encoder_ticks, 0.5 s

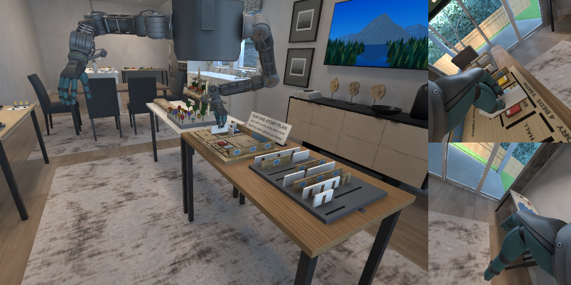R joints 78 110 -97 128 -116 39 -151, 390 -471 1206, 0 0 -100, 100 -1 0, 96, tips 15 -12 123, 21 106 124, 4 106 125, -13 107 122. L joints -37 28 -85 106 -70 -99 121, -68 76 960, 5 3 -100, -89 -44 -6, 3, tips 15 -38 125, 24 -56 125, 6 -57 125, -11 -43 56. Torso joints 618. Base. Camera 1227 17 1366, -93 2 -37, 1 100 2
2938,3301,949,3502,734,2497,332,96,15,-12,123,21,106,124,4,106,125,-13,107,122,1629,2367,1078,3252,1251,923,3425,3,15,-38,125,24,-56,125,6,-57,125,-11,-43,56,618,0,0,2048

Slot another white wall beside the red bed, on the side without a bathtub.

2938,3302,950,3502,734,2497,332,96,15,-12,123,21,106,124,4,106,125,-13,107,122,1630,2340,1085,3171,1261,950,3474,0,16,-53,119,22,-48,122,5,-50,122,-11,-43,56,618,0,0,2048
